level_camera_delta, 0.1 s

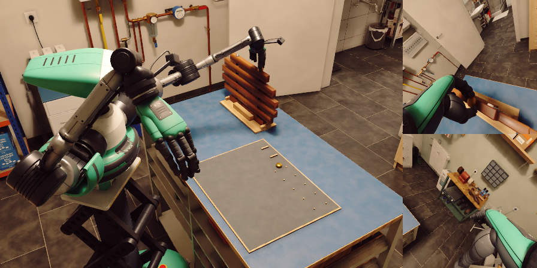R -78 503 619, 0 100 0, 69 0 -72, 96, tips 15 -12 123, 21 106 124, 4 106 125, -13 107 122, -28 104 102. L 242 778 1593, 3 100 1, -20 2 -98, 21, tips 14 -29 124, 24 -65 125, 6 -66 125, -10 -40 65, -21 -39 59. Base. Camera 1096, -3 58 81, 100 5 0

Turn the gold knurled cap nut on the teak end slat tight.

R499499501 L499501500500538502483t502492497i500503499m500503498r500500497l501500497 B500500500
